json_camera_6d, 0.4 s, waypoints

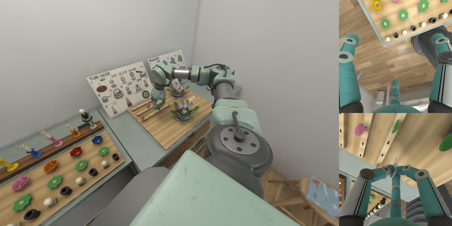R -85 -38 737, -19 70 68, 67 60 -44, 3, tips 0 -11 146, 6 5 145, -7 6 145. L -620 198 186, 0 71 70, 63 -54 55, 142, tips 0 82 147, 71 -41 147, -71 -41 147. Base. Head -51 45. Camera 613, 0 -71 -70
{"right": {"position": [-0.085, -0.038, 0.737], "rotation": [0.722, -0.373, 0.583, 0.666, 0.604, -0.438], "gripper": 0.003, "thumb": [0.000, -0.011, 0.146], "index": [0.006, 0.005, 0.145], "middle": [-0.007, 0.006, 0.145]}, "left": {"position": [-0.620, 0.198, 0.186], "rotation": [-0.775, -0.444, 0.448, 0.631, -0.545, 0.552], "gripper": 0.142, "thumb": [0.000, 0.082, 0.147], "index": [0.071, -0.041, 0.147], "middle": [-0.071, -0.041, 0.147]}, "base": [0.000, 0.000, 0.000], "head": [-0.887, 0.777]}

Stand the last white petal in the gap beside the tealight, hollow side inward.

{"right": {"position": [0.050, -0.065, 0.697], "rotation": [0.738, -0.379, 0.559, 0.639, 0.660, -0.396], "gripper": 0.000, "thumb": [0.000, 0.002, 0.140], "index": [-0.001, -0.005, 0.139], "middle": [0.003, -0.005, 0.137]}, "left": {"position": [-0.620, 0.198, 0.185], "rotation": [-0.776, -0.445, 0.448, 0.631, -0.545, 0.552], "gripper": 0.142, "thumb": [0.000, 0.082, 0.147], "index": [0.071, -0.041, 0.147], "middle": [-0.071, -0.041, 0.147]}, "base": [0.000, 0.000, 0.000], "head": [-0.886, 0.777]}
